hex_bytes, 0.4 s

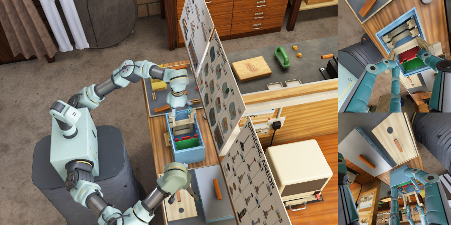R -31 1298 617, 8 93 36, -63 -24 74, 101, tips 0 -109 130, 29 16 146, -29 17 147. L -53 1287 960, -10 99 -2, 98 10 19, 36, tips 0 64 146, 7 -1 145, -7 -1 146. Base. Camera 1527, -5 80 60, 100 7 0

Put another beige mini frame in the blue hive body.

7FC80780080080080048C8008008008008008008008008007FA7FF81480080080086F800800800800800800800800800800800800
